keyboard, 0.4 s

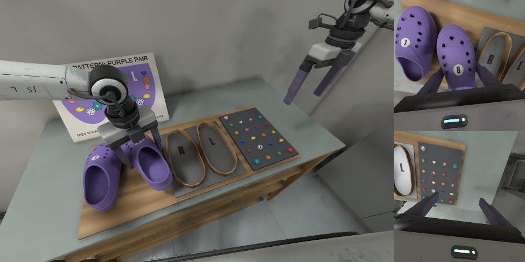R 376 307 427, 0 100 0, 94 0 35, 128. L -170 415 253, 0 100 0, 76 0 65, 93. Base. Head -7 49. Camera 1334, 0 76 65, 100 0 0

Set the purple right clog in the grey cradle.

L> d21 r10 w7 q33 x10
